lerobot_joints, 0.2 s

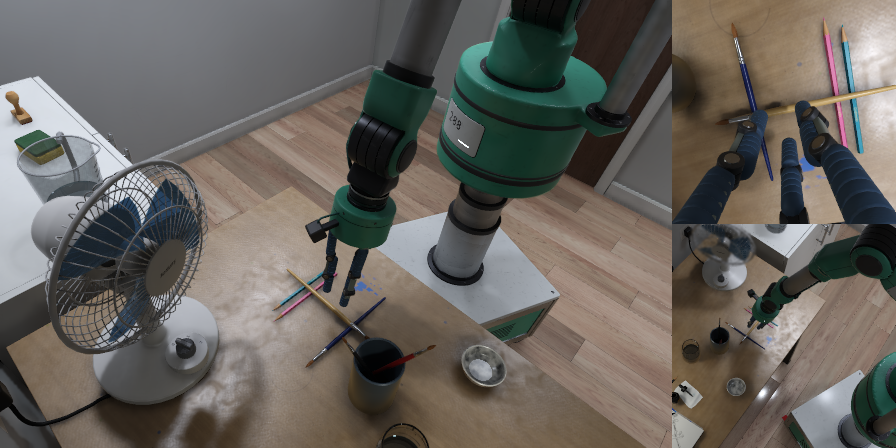R joints -28 22 35 100 -1 10 156, 608 311 835, 18 10 -98, 79 -60 9, 34. Torso joints 167. Camera 839 744 1492, -31 -64 -71, -93 37 7
{"j1.pos": -28.4, "j2.pos": 22.5, "j3.pos": 35.0, "j4.pos": 100.4, "j5.pos": -1.0, "j6.pos": 10.3, "j7.pos": 156.0, "grip.pos": 26, "t1.pos": 166.6}

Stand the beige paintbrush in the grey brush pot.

{"j1.pos": -28.6, "j2.pos": 24.6, "j3.pos": 35.8, "j4.pos": 98.8, "j5.pos": -4.4, "j6.pos": 9.2, "j7.pos": 159.5, "grip.pos": 26, "t1.pos": 166.5}
